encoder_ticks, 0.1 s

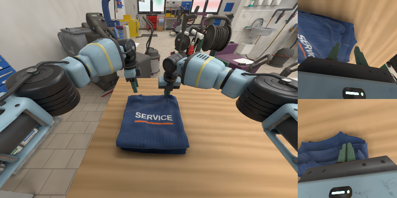R joints 123 13 -94 57 87 -82 46, 678 -106 52, 15 0 -99, -2 -100 -1, 3. L joints 127 2 -94 33 -76 90 -60, 679 73 104, -3 -14 -99, 100 -1 -3, 45. Torso joints 346. Base. Head 0 42. Camera 218 0 433, 74 0 -67, 0 -100 0
3448,2199,983,2701,3041,1116,2568,3,3497,2069,977,2420,1186,3076,1370,45,346,0,0,2048,2047,2526

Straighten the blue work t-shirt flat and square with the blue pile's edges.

3451,2195,984,2695,3039,1118,2559,3,3497,2069,977,2420,1186,3076,1370,45,346,0,0,2048,2047,2526
